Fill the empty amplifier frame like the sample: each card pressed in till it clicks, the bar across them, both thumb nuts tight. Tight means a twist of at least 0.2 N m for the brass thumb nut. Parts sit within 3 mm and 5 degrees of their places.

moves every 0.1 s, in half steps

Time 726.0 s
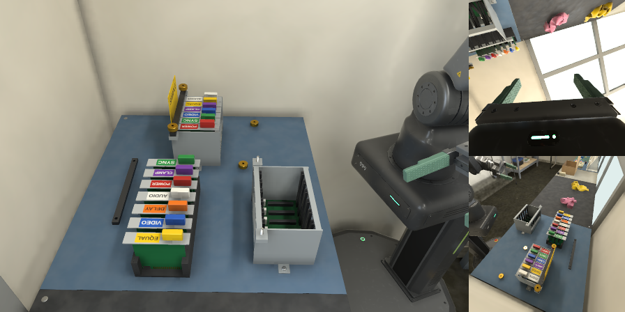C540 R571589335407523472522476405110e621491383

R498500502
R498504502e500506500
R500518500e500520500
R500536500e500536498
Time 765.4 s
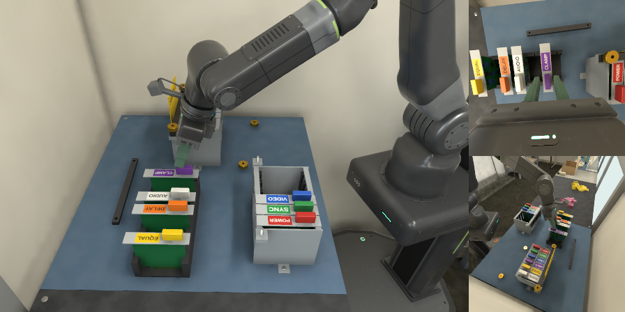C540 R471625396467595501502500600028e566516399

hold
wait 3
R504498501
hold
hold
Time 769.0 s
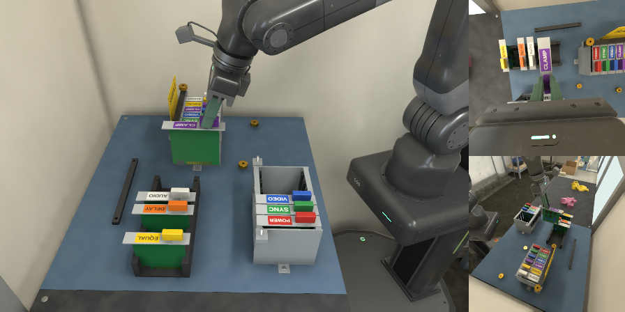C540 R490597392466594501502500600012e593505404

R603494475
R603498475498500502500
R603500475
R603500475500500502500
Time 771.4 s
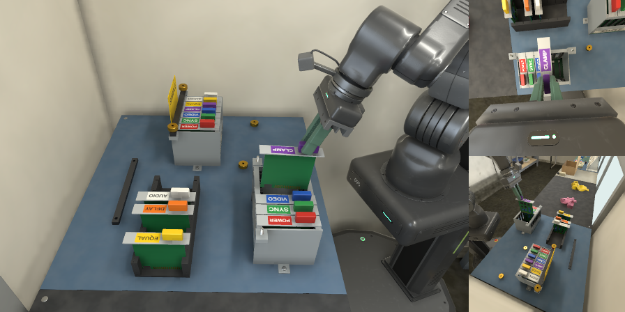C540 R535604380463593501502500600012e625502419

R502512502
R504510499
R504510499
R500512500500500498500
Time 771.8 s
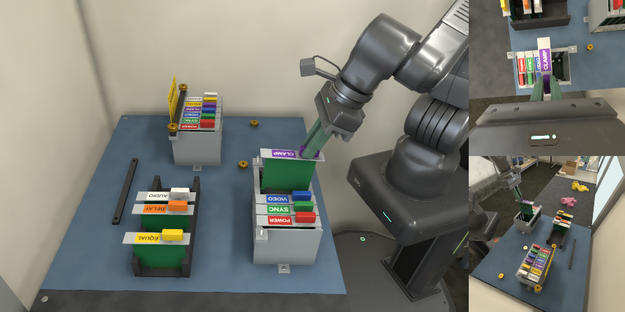C540 R536607380462592501502500600012e624502418

R496516501499500496500
R492526502498500492500
R492536502500500492500
R494548501
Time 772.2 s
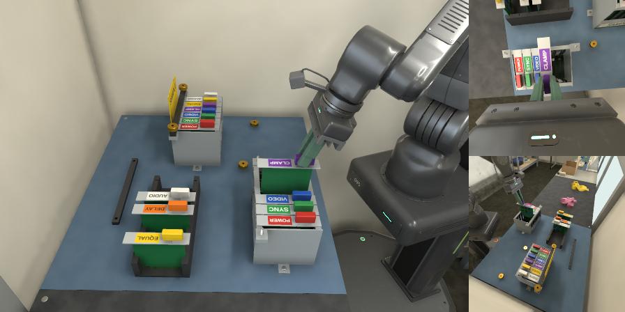C540 R534613380467594501502500600012e619501414

R498556498500500498500
R500560500
R500560500
R500548500
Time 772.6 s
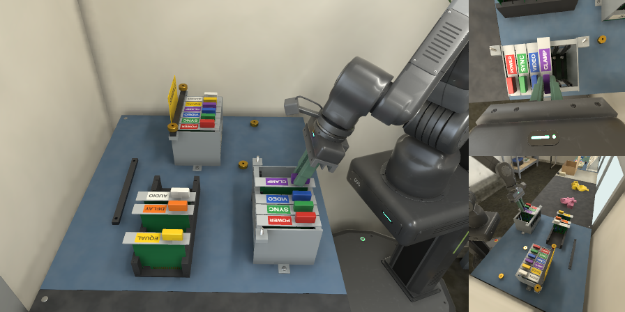C540 R534625380467595501502500600012e609502406

R502534502
R502524502
R500526500
R500526500
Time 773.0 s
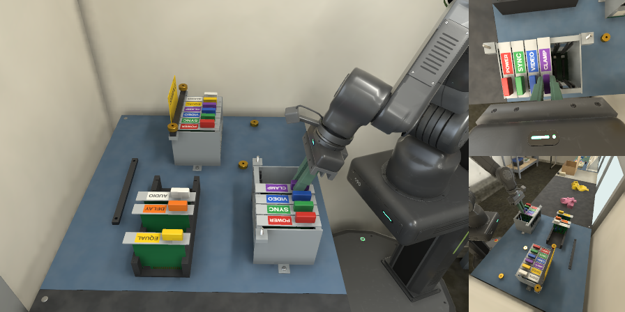C540 R534630380466594501502500600012e605503403

R500532500
hold
R500524502
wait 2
R500514502
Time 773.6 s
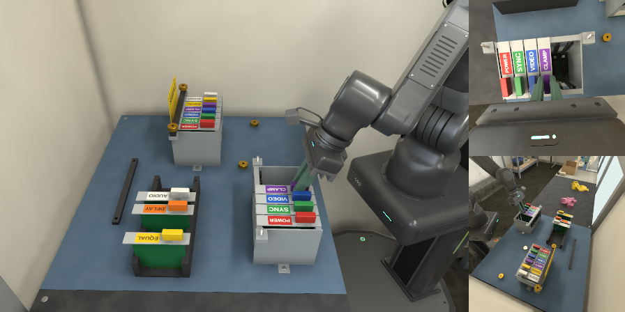C540 R534631380466594501502500600012e604503402

R498504502500500498510
R500502500500500498507
R500500500
hold
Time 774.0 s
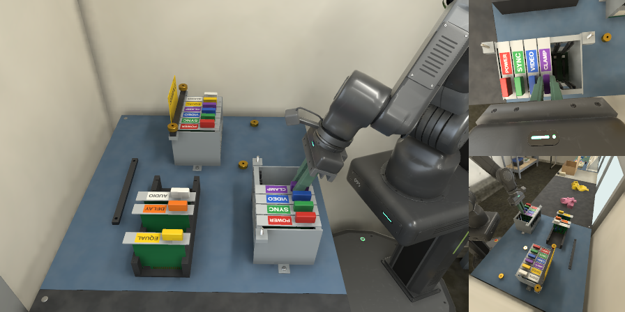C540 R534631380466594501502500600018e605503402

hold
hold
hold
hold
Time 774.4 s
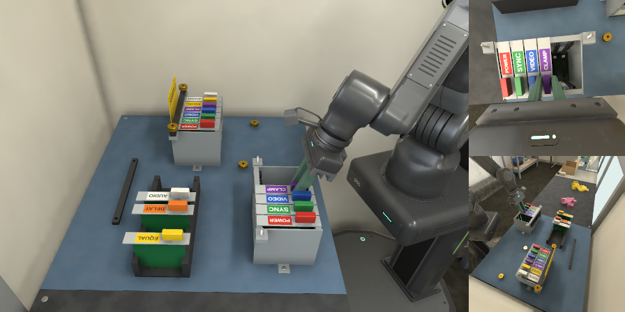C540 R534631380467594500502500600019e605503402

R500480502
R496458499500500500509
R471446487
R442450473
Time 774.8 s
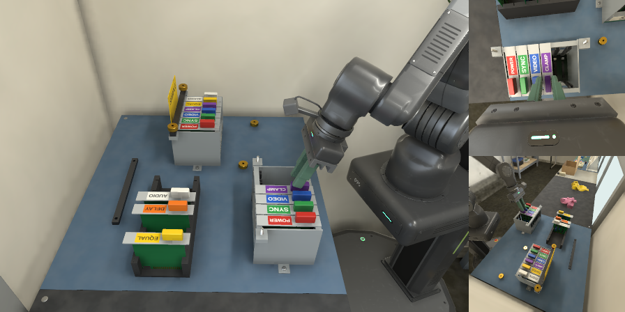C540 R533625380467594500502500600019e609502406

R417468462
R405488456
R399498453
R399500453500500502500
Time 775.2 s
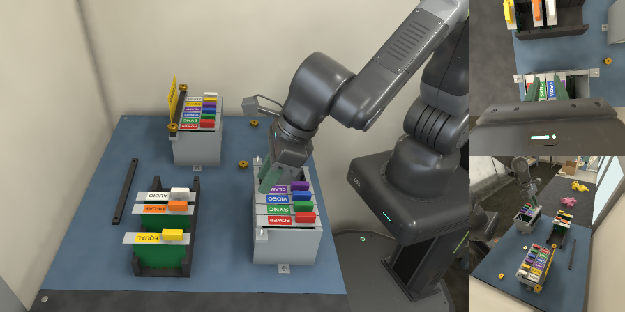C540 R512619370467594501502500600028e596505397

R399500455
R400498457
R399498455
R403500454499500504500
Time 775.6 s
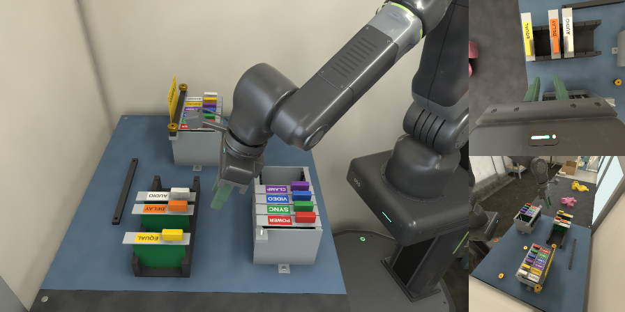C540 R490619360467594501502500600028e580512388

R405504456
R413508460
R440518473
R469524486
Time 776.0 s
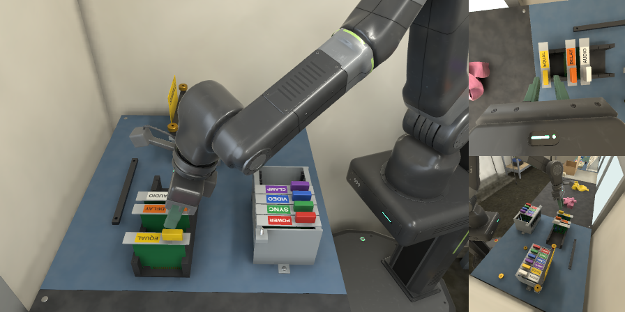C540 R473621352466594501502500600028e567520380

R491518496
R500510500
R502504502
hold
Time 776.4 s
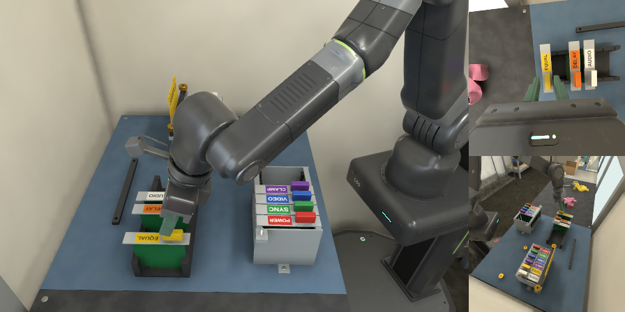C540 R470625351465594500502500600028e565522379

hold
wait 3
R504498501
hold
R502498502
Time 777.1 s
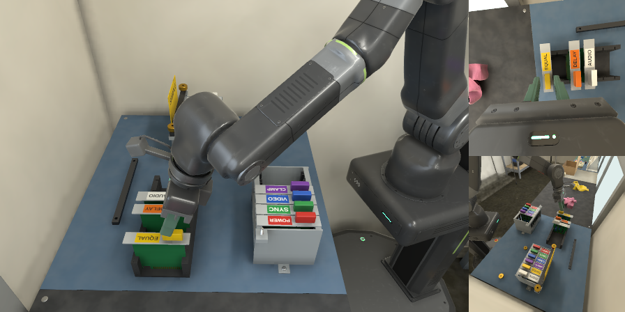C540 R471625351465594500502500600028e565522379

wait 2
R502516502
R502532502
R500540502
R500532502
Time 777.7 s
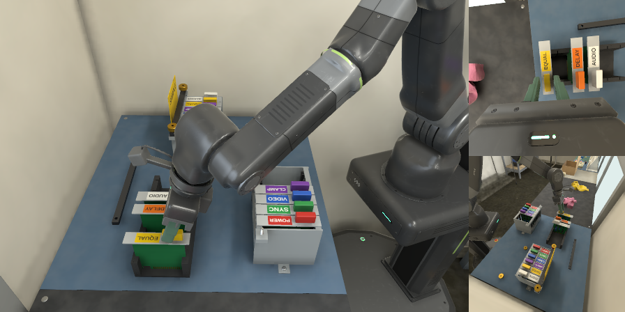C540 R471629351465594501502500600028e563524378

R502520502
hold
hold
R502498502500500500472
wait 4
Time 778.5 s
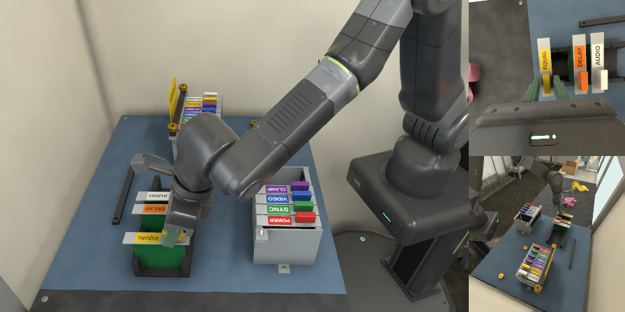C540 R471633351465594501502500600028e562525377

hold
hold
hold
hold
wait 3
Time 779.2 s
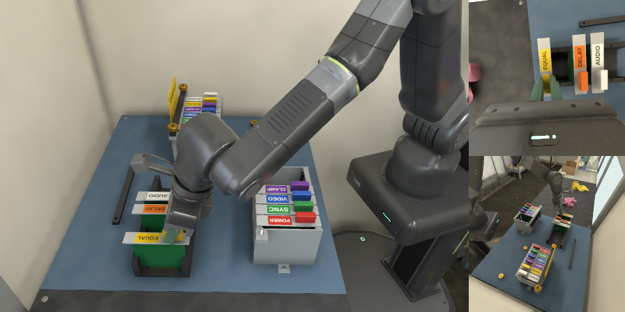C540 R471633351465594501502500600012e562525377

R500478500
R502452500
R502422502
R505400503
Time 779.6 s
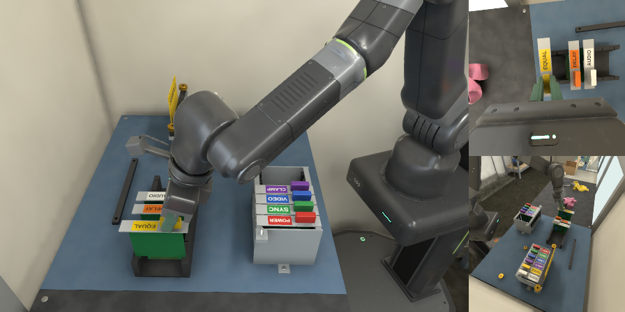C540 R471621351465594501502500600012e565521379

R512390508
R523392514
R546408525
R569430539500500502500
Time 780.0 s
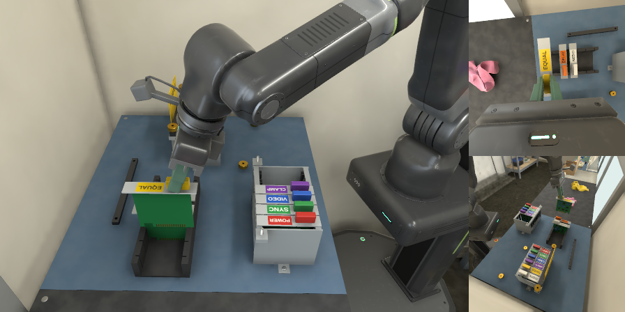C540 R476602354465594500502500600012e576513386

R587456550
R595478555500500502500
R597492556500500502500
R599498556
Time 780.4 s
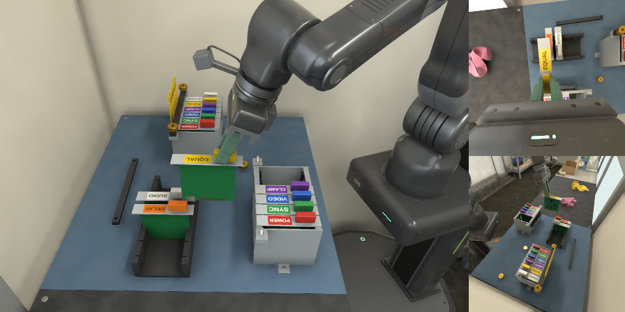C540 R498596367463593500502500600012e595505398

R599498556500500502500
R599498556
R599498556500502502500
R599500556500502502500
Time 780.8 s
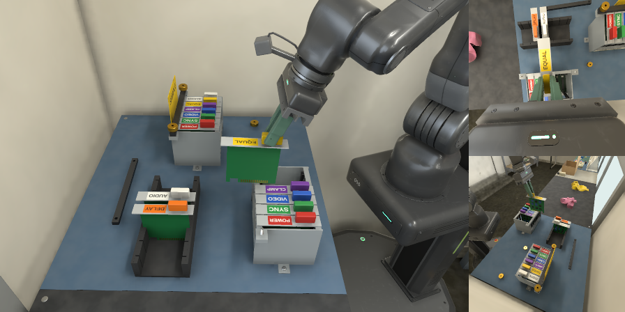C540 R517596377462592501502500600012e614502410

R595504555500500502500
R587512548
R559524531
R530530516
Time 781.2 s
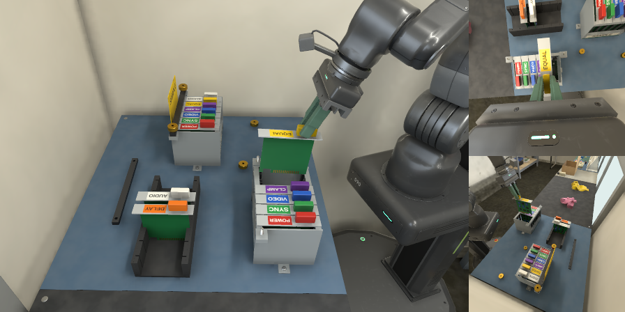C540 R535600387461592501502500600012e630503422

R507526505
R500514500
hold
R500502500
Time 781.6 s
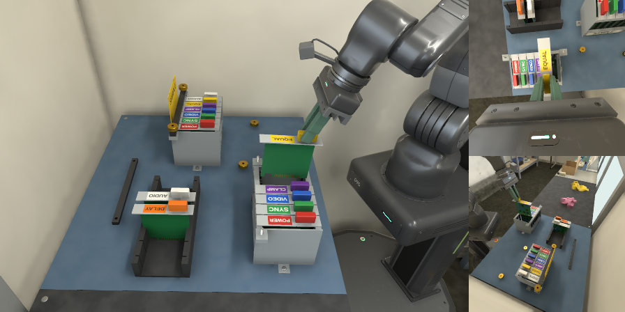C540 R535603387461592501502500600012e629502422

R500500500500500502500
hold
hold
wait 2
R498500500
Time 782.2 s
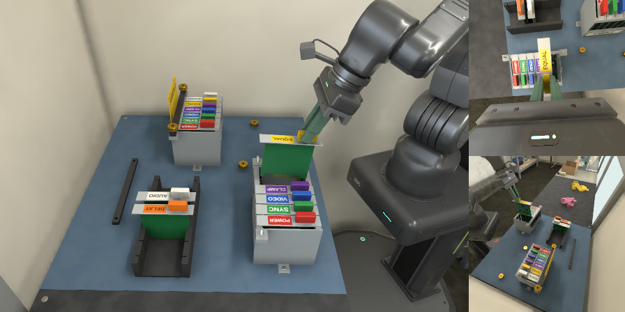C540 R535603387460592501502500600012e630502422

hold
hold
R500500498
hold
R500500500
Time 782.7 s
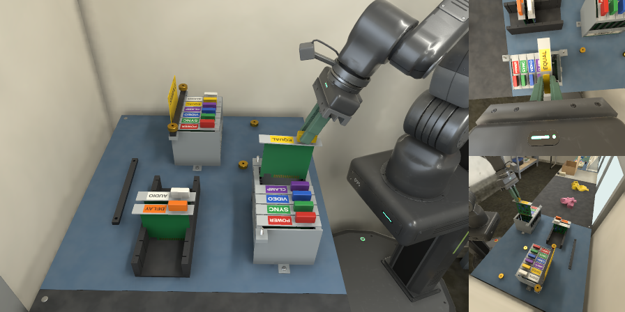C540 R535603387460592501502500600012e629502422

R500502502
R500508502
R500512500
R500512498
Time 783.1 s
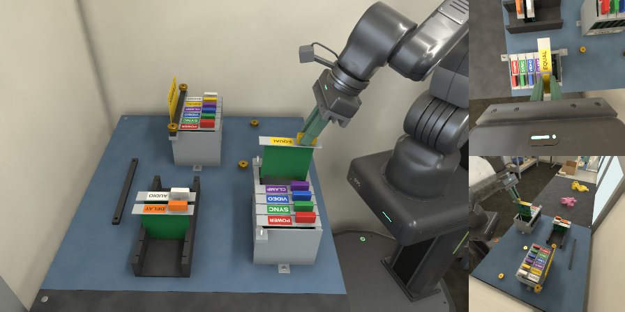C540 R535604388460592501502500600012e628502421

R502510500
R504508501
R502510500
R498514500500500498500
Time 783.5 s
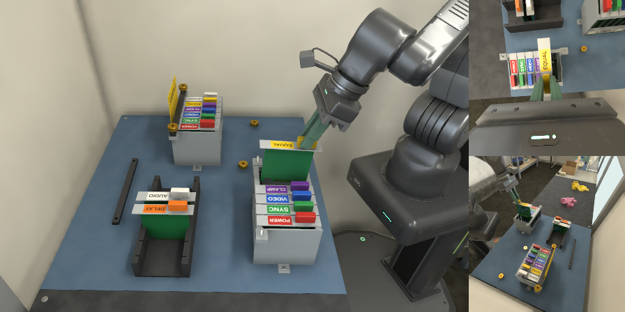C540 R536606387460592501502500600012e627502420

R494520499501500494500
R492530500500500492500
R492542500501500494500
R496554501499500496500
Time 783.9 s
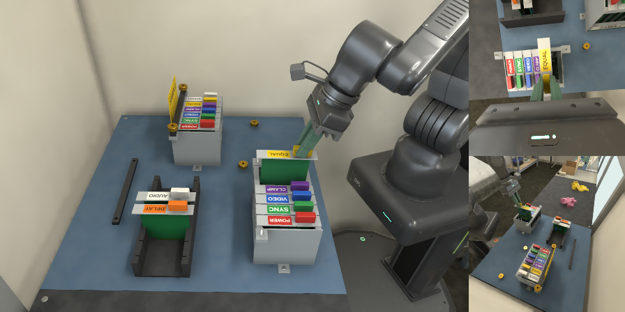C540 R534613387465593501502499600012e621502415

R500560500
R502562500
R500554500
R500540500
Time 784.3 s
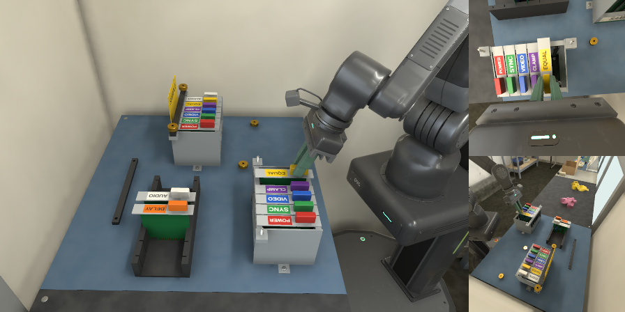C540 R534625387465594501502500600012e610502408

R500528502
R500524502
R498526500
R498530500
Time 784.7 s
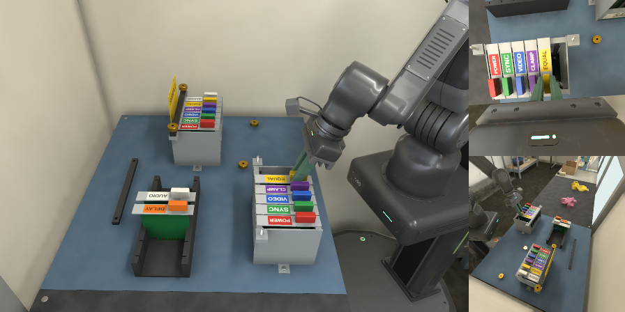C540 R534630387464593501502500600012e607502405

R498532500
hold
R500526502
hold
hold
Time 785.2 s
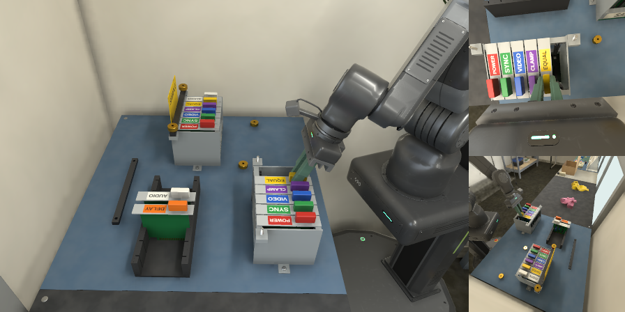C540 R534630387464593501502500600012e606502405

R498514502
R498504502502500498510
R500502500502500498507
R500502500
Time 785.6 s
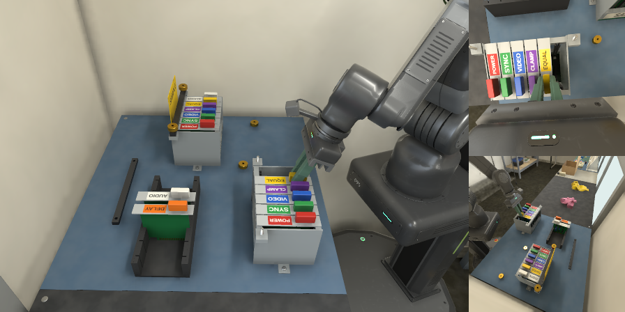C540 R534630387464593501502500600012e607503405

hold
hold
hold
hold
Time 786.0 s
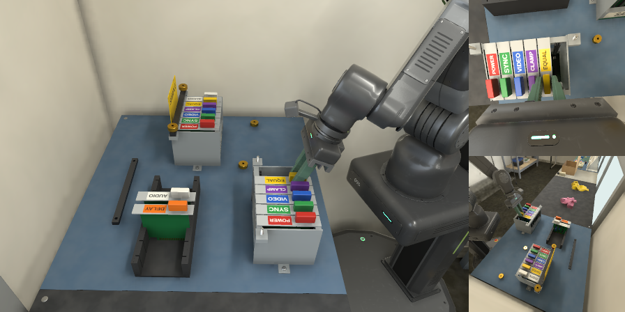C540 R534631387465594501502499600019e606502405

hold
R500480500
R496462501500500500509
R475448497
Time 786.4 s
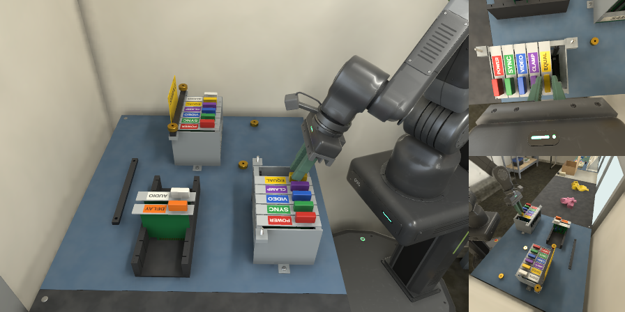C540 R534627387465594501502499600019e610502407

R445448493
R418466488500500498500
R404486487
R397498484
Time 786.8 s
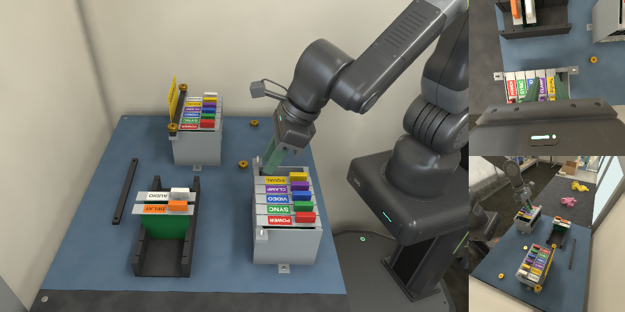C540 R515619385466594501502500600028e603503405

R397500484
R397500486
R397500486500500500500
R397500486
